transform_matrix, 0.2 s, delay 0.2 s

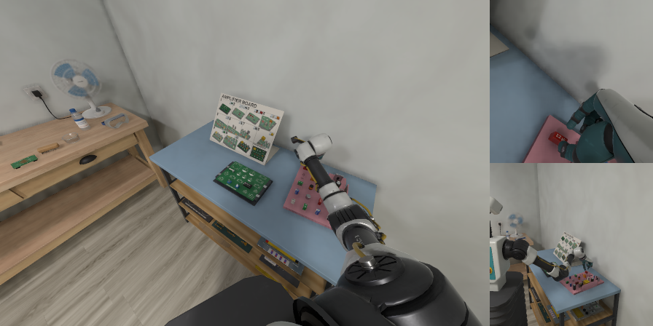R 494 -612 61, 0 0 -100, 59 -81 0, 10, tips 15 29 125, 15 64 125, 6 44 75, -10 40 66, -21 39 60. Base. Head -26 41. Camera 84 -43 636, 65 -32 -68, -44 -90 1
matrix: 0.808 0.589 0.002 0.494 0.589 -0.808 0.005 -0.612 0.005 -0.003 -1.000 0.061; gripper: 0.010; thumb: 0.015 0.029 0.125; index: 0.015 0.064 0.125; middle: 0.006 0.044 0.075; ring: -0.010 0.040 0.066; little: -0.021 0.039 0.060
base: 0.000 0.000 0.000
head: -0.450 0.720

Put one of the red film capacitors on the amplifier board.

matrix: 0.809 0.588 0.003 0.494 0.588 -0.809 0.002 -0.612 0.004 0.000 -1.000 0.052; thumb: 0.015 0.030 0.124; index: 0.014 0.064 0.126
head: -0.448 0.721
